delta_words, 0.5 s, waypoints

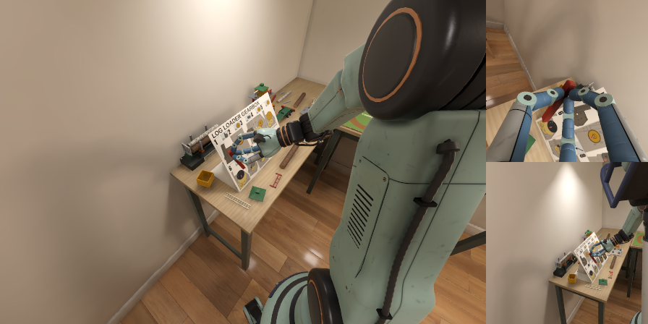R -22 428 423, -87 49 7, 0 -14 99, 7, tips 0 -14 146, 8 7 145, -7 7 145. Base. Camera 719, 0 74 67, 100 0 0

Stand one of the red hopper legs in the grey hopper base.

R right 92 down 26 away 47 tipaway 3 cw 29 tipleft 17 close 7t500503499i499497499m501496498
